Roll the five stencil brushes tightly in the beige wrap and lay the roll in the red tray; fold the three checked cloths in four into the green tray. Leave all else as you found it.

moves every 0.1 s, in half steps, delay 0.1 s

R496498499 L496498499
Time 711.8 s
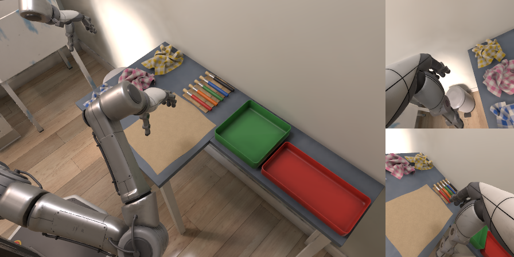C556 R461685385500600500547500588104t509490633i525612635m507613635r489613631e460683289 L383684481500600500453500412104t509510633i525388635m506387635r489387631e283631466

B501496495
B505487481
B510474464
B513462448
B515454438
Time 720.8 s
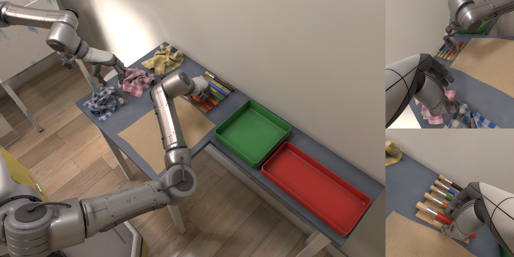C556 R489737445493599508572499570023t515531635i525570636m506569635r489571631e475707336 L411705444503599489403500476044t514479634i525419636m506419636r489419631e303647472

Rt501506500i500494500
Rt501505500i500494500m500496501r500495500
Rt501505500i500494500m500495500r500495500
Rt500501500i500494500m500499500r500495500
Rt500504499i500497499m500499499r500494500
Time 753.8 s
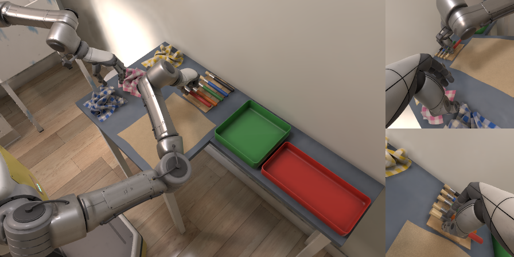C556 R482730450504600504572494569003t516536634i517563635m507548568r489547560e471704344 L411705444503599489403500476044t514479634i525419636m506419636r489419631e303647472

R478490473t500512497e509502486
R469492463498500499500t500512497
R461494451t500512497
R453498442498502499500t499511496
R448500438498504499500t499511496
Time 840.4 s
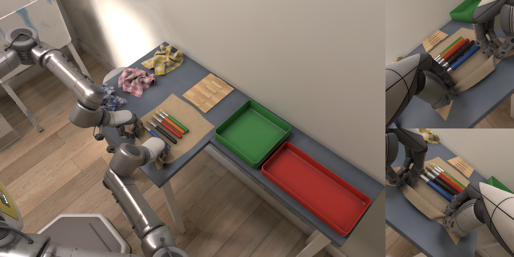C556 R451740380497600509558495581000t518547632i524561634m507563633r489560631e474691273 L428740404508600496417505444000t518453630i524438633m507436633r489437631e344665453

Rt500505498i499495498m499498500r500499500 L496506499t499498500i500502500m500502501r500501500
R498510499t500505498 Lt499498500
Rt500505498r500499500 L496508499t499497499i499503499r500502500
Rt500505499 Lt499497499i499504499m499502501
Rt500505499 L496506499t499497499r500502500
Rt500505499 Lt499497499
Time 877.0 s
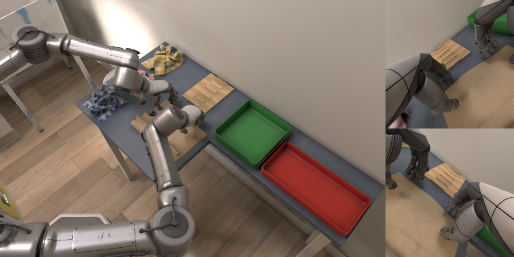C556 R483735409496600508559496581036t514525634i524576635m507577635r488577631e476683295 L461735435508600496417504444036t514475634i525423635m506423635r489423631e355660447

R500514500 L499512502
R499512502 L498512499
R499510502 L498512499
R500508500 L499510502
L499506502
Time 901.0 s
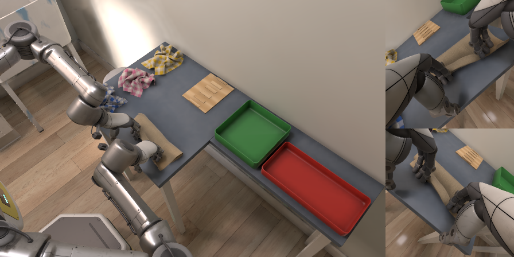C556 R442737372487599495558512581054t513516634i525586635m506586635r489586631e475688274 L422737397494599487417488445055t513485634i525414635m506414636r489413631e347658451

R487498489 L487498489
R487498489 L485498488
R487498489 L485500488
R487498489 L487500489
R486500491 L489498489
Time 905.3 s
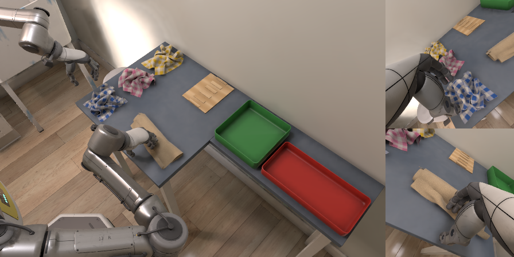C556 R435737390490599503575505566054t513516634i525586635m506586635r489587631e470698297 L385704447494599487417488445055t513485634i525414635m506414636r489413631e283634458

R486498514
R486498514
R486498514
R486498516
R486498516
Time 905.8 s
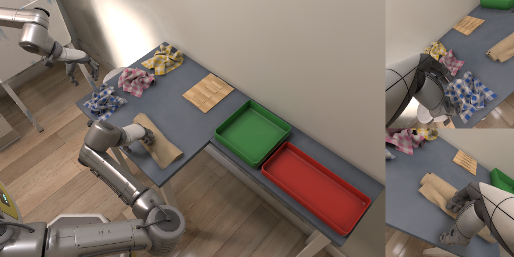C556 R431737394490599503575505566054t513516634i525586635m506586635r489587631e468699303 L385704447494599487417488445055t513485634i525414635m506414636r489413631e283634458

R486500514e494500521
R485500512e495498519
R485498512
R485498512
R485498512
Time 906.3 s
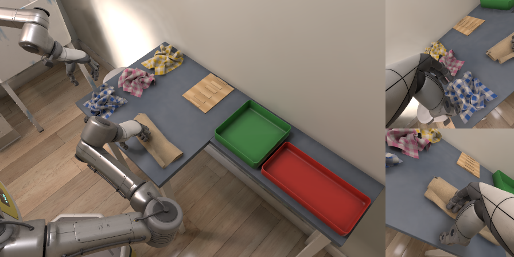C556 R428737398490599503575505566054t513516634i525586635m506586635r489587631e466699308 L385704447494599487417488445055t513485634i525414635m506414636r489413631e283634458

R486498510
R486498510
R485500512
R485500512
R486498510
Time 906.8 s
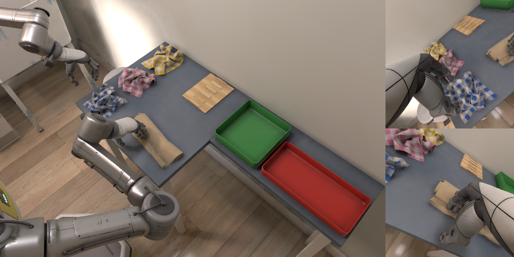C556 R424738401490599503575505566054t513516634i525586635m506586635r489587631e463700313 L385704447494599487417488445055t513485634i525414635m506414636r489413631e283634458

R486498508
R485498505
R484498503
R482498502
R483500500
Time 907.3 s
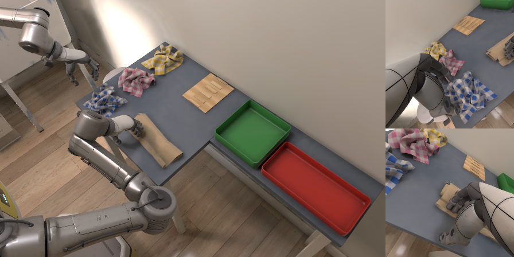C556 R420737403490599503575505566054t513516634i525586635m506586635r489587631e461701316 L385704447494599487417488445055t513485634i525414635m506414636r489413631e283634458

R485500501
R485500501
R483500500
R482498497e497500509
R483498494e497500507
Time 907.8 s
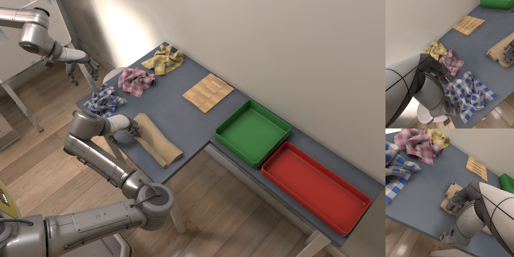C556 R416738404490599503575505566054t513516634i525586635m506586635r489587631e459702319 L385704447494599487417488445055t513485634i525414635m506414636r489413631e283634458

R484498492e495502507
R482500491e494506504
R483498489e494506504
R483498489e494506504
R488498491e497504503
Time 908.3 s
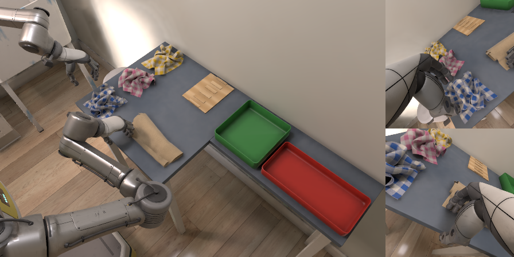C556 R411738402490599504575505566054t513516634i525586635m506586635r489587631e458704321 L385704447494599487417488445055t513485634i525414635m506414636r489413631e283634458

R493500495e499500502
hold
hold
hold
hold
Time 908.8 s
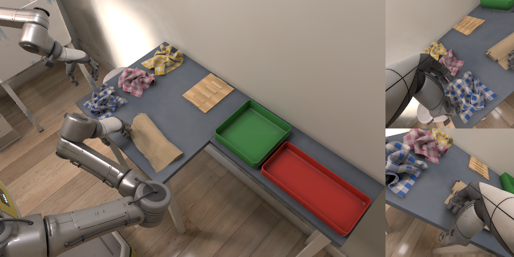C556 R410738402490599503575505566054t513516634i525586635m506586635r489587631e458704321 L385704447494599487417488445055t513485634i525414635m506414636r489413631e283634458

R501498496
L502498494
R501498496
R501498496
hold
hold
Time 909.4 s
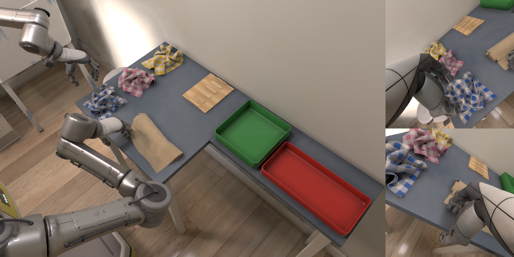C556 R411738402490599503575505566054t513516634i525586635m506586635r489587631e458704321 L385704446494599487417488445055t513485634i525414635m506414636r489413631e283634458

R493498495
R488498491
R488500491
R491500495
hold
R499498497
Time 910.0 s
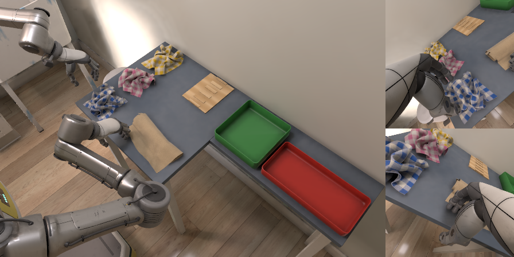C556 R409738401490599503575505566054t513516634i525586635m506586635r489587631e457705321 L385704446494599487417488445055t513485634i525414635m506414636r489413631e283634458

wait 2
R501494496
R501488496t500499500m500501500r500501500
R503478497
R505472498i500501500m500502500r500501500
R509468499t500499500r500501500
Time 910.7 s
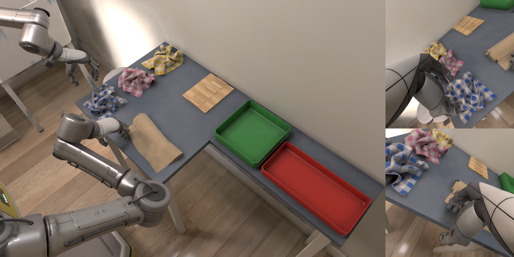C556 R409735400490599503575505566055t513515634i525586635m507587635r489587631e458703322 L385704447494599487417488445055t513485634i525414635m506414636r489413631e283634458

R511466498t500499500i500502500r500501500e518466504
R522468499503502499500t500498500m500501500r500502500e524460498
R534472500i500502500m500501500
R547476500503502499500t500498500m500502500r500502500
R557478502503502497500
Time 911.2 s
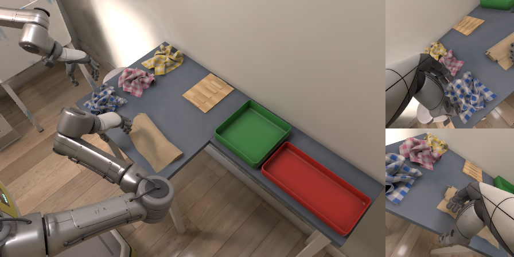C556 R415728401491599505576504565059t512513634i525589635m507588635r489589631e463696320 L385704447494599487417488445055t513485634i525414635m506414636r489413631e283634458

R561480501t500498500i500502500m500502500r500502500
R561480503503502497500
R559482503503502497500t500498500i500502500m500502500r500502500
R558486505503502497500
R552494504503500497500t500498500i500501500e518482475
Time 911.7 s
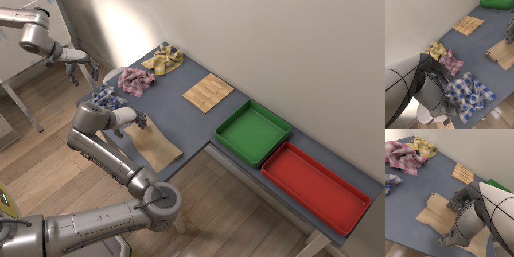C556 R430723402493600507577501564064t512511634i525591635m507591635r489592631e468691312 L385704447494599487417488445055t513485634i525414635m506414636r489413631e283634458

R549502505i500501500r500501500
R547506505501500496500i500501500
R543506505i500501500m500501501r500501500
R538510506503502497500
R533512504m500501500
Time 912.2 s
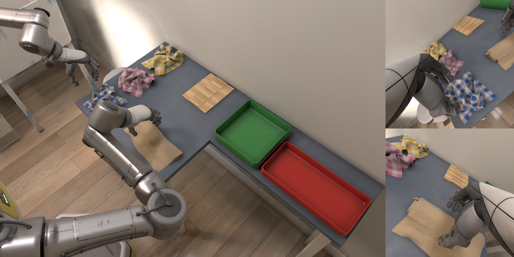C556 R443724404495600508577498564067t512510634i525592635m507592635r489593631e471689307 L385704447494599487417488445055t513485634i525414635m506414636r489413631e283634458

R523518502
R511520500
R504524500
R501524498
R499526497
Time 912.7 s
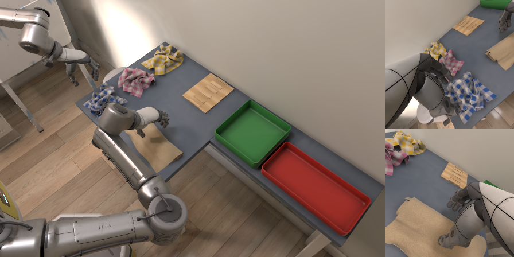C556 R447730405496600509577497564067t512510634i525592635m507593635r489593631e470692305 L385704446494599487417488445055t513485634i525414635m506414636r489413631e283634458

R499524497
R499520497e497506497
R499516497
R499514497m500499500
R499514497i500499500r500499500
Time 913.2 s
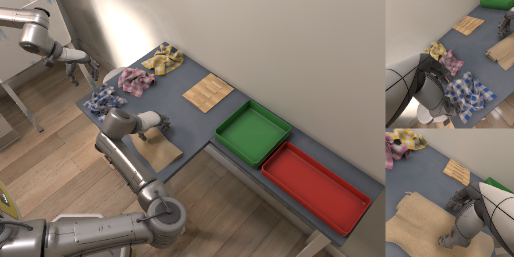C556 R447736405496600509577497563067t512510634i525592635m507593635r489593631e469694304 L385704446494599487417488445055t513485634i525414635m506414636r489413631e283634458

R501510498t500504500i500497500
R501510498t500501500i500499500
R501508498
Ri500501500
R499500497t500499500i500501500
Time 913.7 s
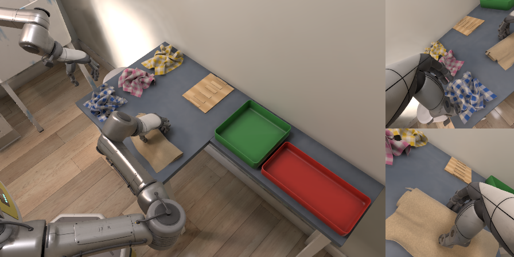C556 R447739405496600509577497563064t512511634i525591635m507592635r489592631e469696304 L385704446494599487417488445055t513485634i525414635m506414636r489413631e283634458

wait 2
R501498498
Rt500501500i500499500m500498500r500498500
Rt500503500i500498500m500499500r500496500
Rt500505500i500497500m500499500r500494500
Rt500501500m500498500r500499500
Rt500502500i500498500r500498500
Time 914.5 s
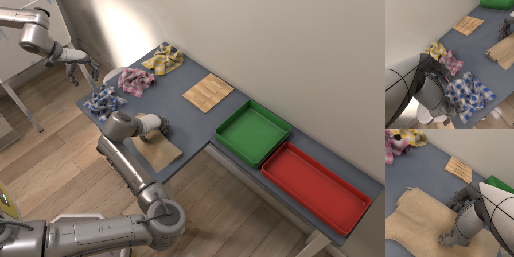C556 R447739405496600509577497563060t513514634i525589635m507591635r489588631e469696304 L385704446494599487417488445055t513485634i525414635m506414636r489413631e283634458

Rt500505500i500497500m500497500r500496500
Rt500501500i500498500r500499500
Rt500502500i500498500r500498500
Rt500504499i500496500m500497500r500496500
Rt500501500i500498500r499500500
Rt500504500i500498500r500498500
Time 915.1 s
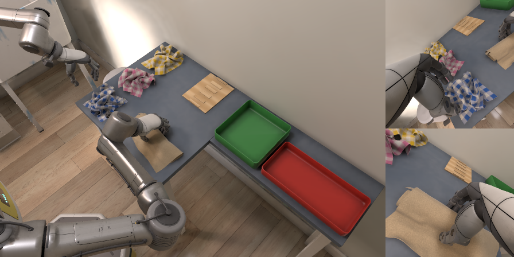C556 R447739405496600509577497563052t513518634i525585635m507586635r489583631e469696304 L385704446494599487417488445055t513485634i525414635m506414636r489413631e283634458

Rt500505500i500497500m500498500r500497500
Rr500495500
R500500496t500505499i500496500m500498500r500496500
Rt500506499m500498500r500496500
Rt500506499
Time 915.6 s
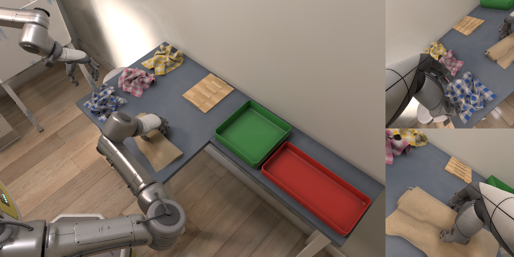C556 R447739405496600509577497564048t513519634i525583636m506584635r488582632e469696304 L385704446494599487417488445055t513485634i525414635m506414636r489413631e283634458

Ri500496499r500496500
Rt500507499
Rt500507499
Rm500499500r500498499
hold
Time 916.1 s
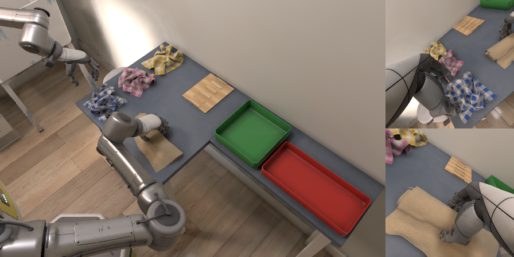C556 R447739405496600509577497564047t513519634i525582635m506583635r488581632e469696304 L385704446494599487417488445055t513485634i525414635m506414636r489413631e283634458

hold
Rr500499500
hold
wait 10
R499498497
R499496497
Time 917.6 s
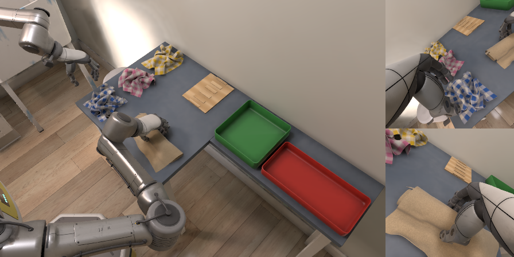C556 R447739405496600509577497563047t514520634i525582635m506583635r488582632e469696304 L385704446494599487417488445055t513485634i525414635m506414636r489413631e283634458

R499494497
R501494498
R501494498t500506500
R499492497
R499490497t500506499m500498499
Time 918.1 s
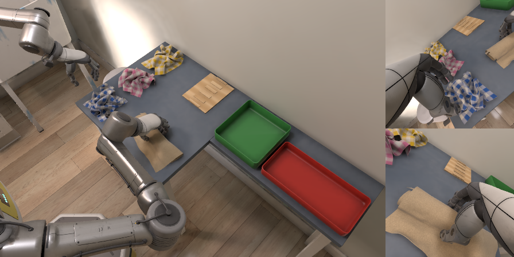C556 R447738405496600509577497563046t514521634i525582635m506583636r488582632e469695304 L385704446494599487417488445055t513485634i525414635m506414636r489413631e283634458

R499490497t500506499i499496500
R501490498t500505499m500498500r500499500
R501490498t500503500i500497500
R499490497t500503500m500498500r500499500
R499490497i500498500m500498500r500499500
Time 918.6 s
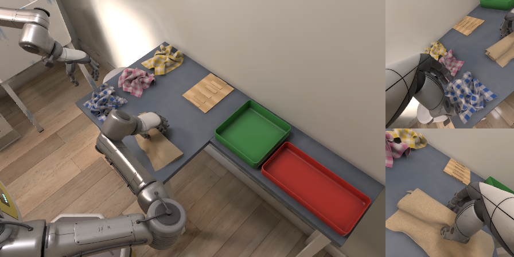C556 R447736405496600509577497563036t515527634i525578635m506580635r488580631e469694304 L385704446494599487417488445055t513485634i525414635m506414636r489413631e283634458

R499488497t500503500i500497500m500498500
R499488497t500502500m500498500r500499500
Rt500502500i500498500m500498500
Rt500502500i500498500m500497500r500499500
R501498498t500502500i500498500
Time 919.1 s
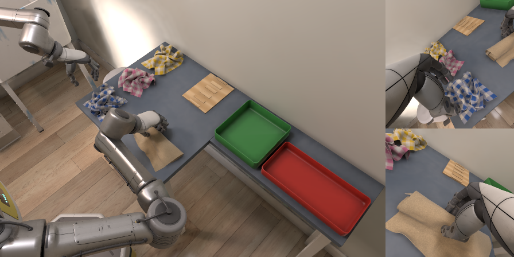C556 R447734405496600509577497563030t515530634i525574635m506577635r488579631e470694304 L385704446494599487417488445055t513485634i525414635m506414636r489413631e283634458

Rt500503500i500498500m500498500r500499500
Ri500497500m500498500
Rt500503500r500499500
Rt500503499i500497499m500498499
Rt500504499i500497499m500498500r500499500
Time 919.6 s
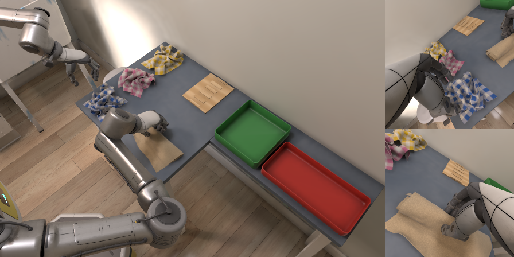C556 R447734405496600509577497563026t515532634i525572635m506574635r489578631e470694304 L385704446494599487417488445055t513485634i525414635m506414636r489413631e283634458

Rt500503499
Rt499500500i500501500m500501500r500501500
Rt499493500i500506500m500505500r500503500
Rt498489500i500509500m500508500r500505500
Rt498489500i500508500
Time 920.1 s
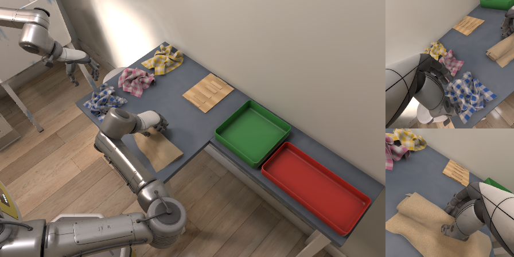C556 R447734405496600509577497563031t515528634i525575635m506576635r488579631e470694304 L385704446494599487417488445055t513485634i525414635m506414636r489413631e283634458

Rt499494500
hold
hold
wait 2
R499496497t500499500i500501500m500501500r500501500 L507498494501500498500
R501492498t500498500i500502500m500502500r500502500 L515498488t500501500i500499500m500499500r500499500
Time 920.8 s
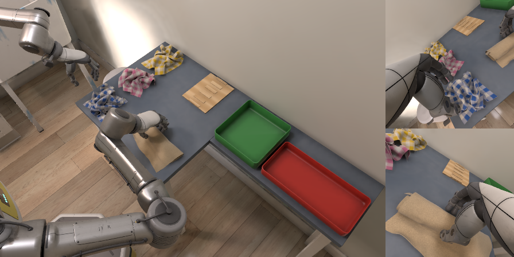C556 R447734405496600509577497563045t514520634i525581635m506581635r488582631e470694304 L386704446495599487417488445055t513485634i525414635m506414636r489413631e283634458

R501486496t499497500i500503500m500503500r500503500 L527500480500498496500
R502482494t500498500i500502500m500502500r500501500 L535502475498496495500
R502480494t499496500i500504500m500504500r500504500 L542502469498496493500t500501500i500499500m500499500r500499500
R503478497503500499500t500498500i500502500m500502500r500502500e506486500 L546502468500496494500i500499500r500499500
R505478493t499496500i500504500m500504500r500505500e508484496 L549504467500496494500t500502500i500498500m500498500r500498500
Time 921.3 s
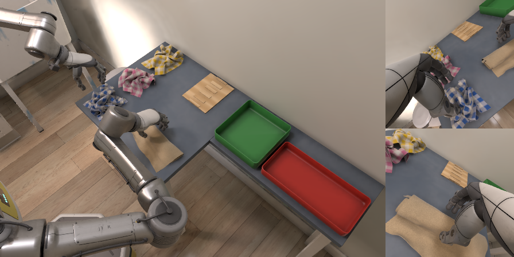C556 R448729405497599510577496563054t513516634i525586635m506586635r488587631e471691304 L396705439500599486418492443058t513486634i525412635m506412636r489412631e293636460

R506480489502500501500t500499500i500501500m500501500r500501500 L548506469500496494500
R513484481501498503500t499496500i500504500m500504500r500504500 L548508469501496492500
R521488473503498503500t500499500i500501500m500501500r500501500 L546510468500496494500i500499500m500499500r500499500
R528490464t499496500i500504500m500504500r500504500 L546512468500496494500
R532492461505500504500t500499500i500501500m500501500r500501500 L547512471t500501500i500499500m500499500r500499500
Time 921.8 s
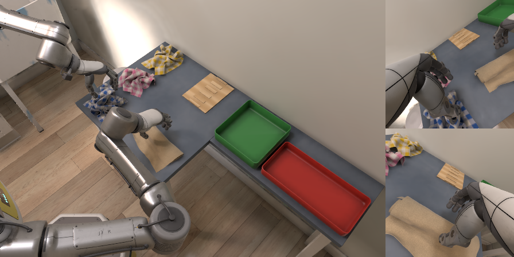C556 R452726400495599512577496564061t512513634i525589635m507589635r488590631e473689297 L408708433505599486420495440061t512487634i525411635m506410635r489410631e307639461

R534494459505498504500t499496500i500504500m500504500r500504500 L547512471500498494500e556510498
R534494459505498504500t500499500i500501500m500501500r500501500 L545512470500496494500t500501500i500499500m500499500r500499500
R531496462t499496500i500504500m500504500r500504500e509486446 L545512470500496494500
R528500466503500503500t500499500i500501500m500501500r500501500e505486453 L545512470500496496500t500501500i500499500m500499500r500499500
R523506472t499496500i500504500m500504500r500504500 L545512470500496496500
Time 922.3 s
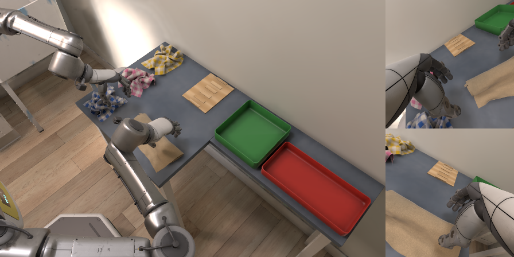C556 R461725389492598515576496565069t512509634i525594635m507594635r488594631e476686282 L421712425510598486422499438063t512488634i525410635m506409635r489409631e321642460

R520510475t500499500i500501500m500501500r500501500 L547512471500496494500t500501500i500499500m500499500r500499500
R517510478t499496500i500504500m500504500r500503500 L545512472500498494500
R516510480 L542512473500498494500t500501500i500499500r500499500
R513512483m500502500 L539512474
R512512485 L534510477501498496500
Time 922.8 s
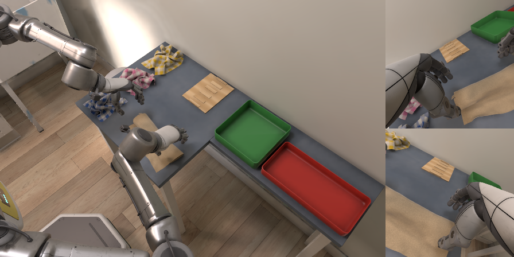C556 R465728385491598516576497565077t511505634i525598635m507597635r488597632e475686274 L432715418514598486423502436065t512489634i525409635m506409635r489408631e334646457

R506514489 L527510480
R502514494 L520510480t500501500m500499500
R498514499 L517510483
R497514501i500499500 L516510485
R497516501 L517510483
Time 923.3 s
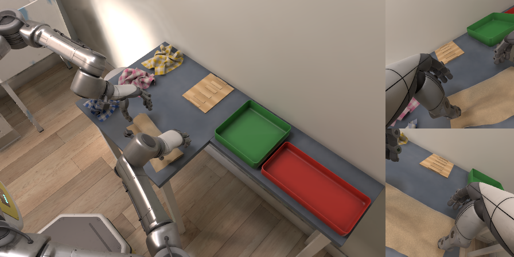C556 R466732384491598516576497565077t511505634i525598635m507597635r488598632e474688272 L439718413515598486423503436066t512490634i525408635m507408635r489408631e342649454

R498516499 L517510483i500499500r500499500
R496516499 L517510483
R498514499t500501500m500499500 L514510484
R498514499 L514510484
R498512499 L514510486
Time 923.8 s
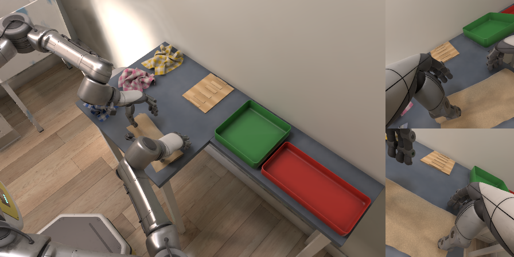C556 R466737384491598516576497565076t511505634i525597635m507597635r488598632e473691272 L443721409515598486423503436066t512490634i525408635m507408635r489407631e348652451

R498508499 L511506489
R498504499 L505502493
R496502499 L501500496
R496500500
hold
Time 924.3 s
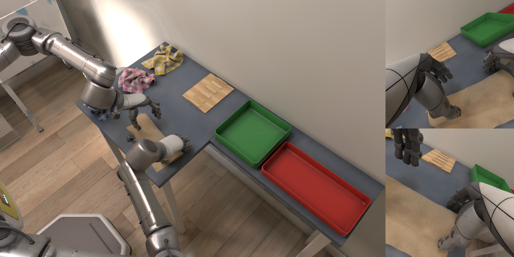C556 R466739383491598516576497565076t511505634i525597635m507597635r488598632e473692272 L445722407515598486423503436066t512490634i525408635m507408635r489407631e350653450

hold
hold
hold
L495498502
R496496500
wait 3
R497500501497498501500t500503500i500497500m500498500r500497500
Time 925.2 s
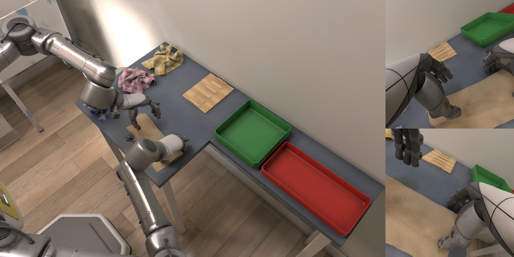C556 R466738384491598516576497565076t511505634i525597635m507597635r488598632e473692272 L445722408515598486423503436066t512490634i525408635m507408635r489407631e350653450

R497500503496498505500t500504500i499496500m500499500r500494500e507486511
Rt500501500i500497500m500499500r500499500e505490510
Rt500502500i500497500m500496500r500498500
Rt500505500i500496500m500498500r500497500
Rt501514499i499491500m500496499r500494500
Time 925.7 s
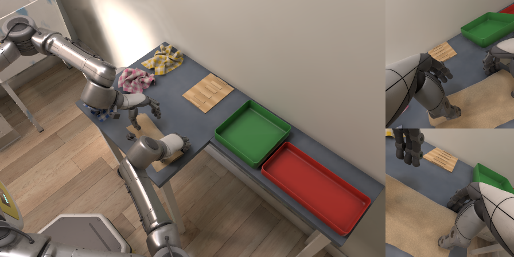C556 R466739384489598514576499565065t512510634i525591635m507593635r488592632e474691273 L445722408515598486423503436066t512490634i525408635m507408635r489407631e350653450

Rt500501500i500500501m500499500r500499500
Rt500499500i500500501m500499500r500499500
Ri500502500m500498501
Rt500501500i500498499m500499500r500498500
Ri500498500m500496500r500497500
Rt500509500i500496500m500498500r500495500
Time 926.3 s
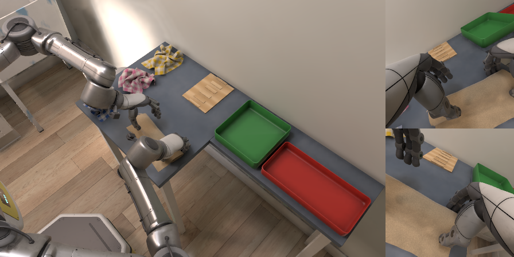C556 R466739384489598514576499565059t513514634i525588635m507589635r488588632e474691273 L445722408515598486423503436066t512490634i525408635m507408635r489407631e350653450

Rt501517498i500491499m500495499r500495500
Rt502523496i499488498m500494499r500495500
Rt501518496i499489498m500492499r500495500
Rt500507499i500494500m500494500r500493500
Rt498498501m500496500r500493500
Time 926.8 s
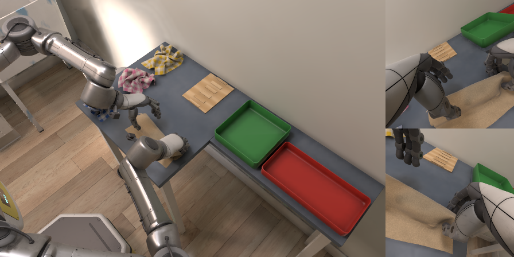C556 R466739384489598514576499565025t516536631i524574634m506580634r488579632e474691273 L445722408515598486423503436066t512490634i525408635m507408635r489407631e350653450

Rt498495502i501500501m500498501r500494500
Rt498494502i500502501r500498500
Rt498492502i500504501m500500501r500503500
Rt498490501i500505500m500501500r500505500
Ri500504500m500501500
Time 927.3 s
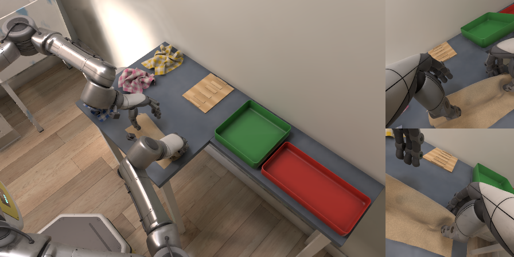C556 R466739384489598514576499565036t515526634i524578635m506579635r488578632e474691273 L445722408515598486423503436066t512490634i525408635m507408635r489407631e350653450

hold
Rt500501500i500499500m500498500r500499500
Rt500504500i500499500m500499500r500495500
Rt501510499i500496500m500498500
Rt501515497i500493499m500497499r500496500
Rt501516497i500491499m500495499r500497500
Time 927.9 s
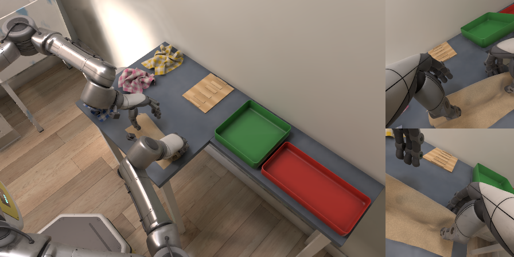C556 R466739384489598514576499565033t515528633i524577635m506578635r488576632e474691273 L445722408515598486423503436066t512490634i525408635m507408635r489407631e350653450

Rt501514496i499492498m500494498r500497500
Rt500511497i499493498m500494499r500497500
Rt499506498i500495499r500496500
Rt499504499i500496500m500497500
Rt499504499i500496500m500497500r500496500
